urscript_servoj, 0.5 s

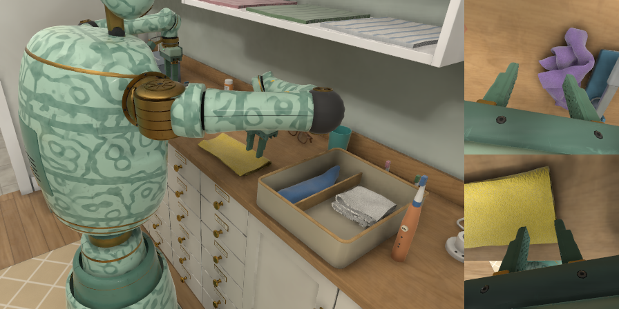R joints 103 40 -101 117 -116 86 47, 430 -123 73, 0 14 -99, 9 -99 -14, 34. L joints 98 78 -79 112 136 -122 71, 426 403 160, 0 -1 -100, 9 100 -1, 60. Torso joints 278. Base. Camera -200 -855 600, 52 70 -49, 81 -58 3
servoj([1.7899, 0.7062, -1.7693, 2.0504, -2.0226, 1.5063, 0.8122]) # right
rq_move(176) # right
servoj([1.7018, 1.3634, -1.3705, 1.9569, 2.3679, -2.1263, 1.2439]) # left
rq_move(117) # left
set_torso([0.278])
set_base([0.000, 0.000, 0.0000])

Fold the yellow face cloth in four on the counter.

servoj([1.7672, 0.7035, -1.7709, 2.0423, -2.0351, 1.4954, 0.8487]) # right
servoj([1.7017, 1.3627, -1.3707, 1.9572, 2.3675, -2.1261, 1.2455]) # left
